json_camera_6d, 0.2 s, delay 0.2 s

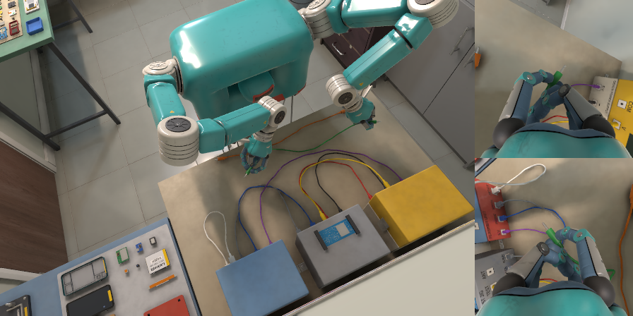R 43 36 991, -24 79 57, 57 -36 74, 0, tips 0 24 80, 12 0 121, 0 -5 97, -7 0 120. L 440 -121 1021, 68 34 65, 73 -29 -61, 0, tips 0 -24 79, 10 0 121, 0 5 97, -9 0 121. Base. Camera 1021, -13 -44 -89
{"right": {"position": [0.043, 0.036, 0.991], "rotation": [-0.789, -0.499, 0.360, 0.566, -0.359, 0.742], "gripper": 0.000, "thumb": [0.000, 0.024, 0.080], "index": [0.012, 0.000, 0.121], "middle": [0.000, -0.005, 0.097], "ring": [-0.007, 0.000, 0.120]}, "left": {"position": [0.440, -0.121, 1.021], "rotation": [0.020, -0.893, 0.450, 0.734, -0.293, -0.612], "gripper": 0.000, "thumb": [0.000, -0.024, 0.079], "index": [0.010, 0.000, 0.121], "middle": [0.000, 0.005, 0.097], "ring": [-0.009, 0.000, 0.121]}, "base": [0.000, 0.000, 0.000]}

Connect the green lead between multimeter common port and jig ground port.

{"right": {"position": [0.099, 0.033, 0.969], "rotation": [-0.923, -0.270, 0.274, 0.372, -0.446, 0.814], "gripper": 0.000, "thumb": [0.000, 0.024, 0.085], "index": [-0.002, 0.000, 0.113], "middle": [0.000, -0.012, 0.085], "ring": [0.006, 0.000, 0.111]}, "left": {"position": [0.444, -0.102, 0.993], "rotation": [0.287, -0.871, 0.397, 0.701, -0.091, -0.707], "gripper": 0.000, "thumb": [0.000, -0.024, 0.085], "index": [-0.005, 0.000, 0.112], "middle": [0.000, 0.012, 0.085], "ring": [0.005, 0.000, 0.112]}, "base": [0.000, 0.000, 0.000]}
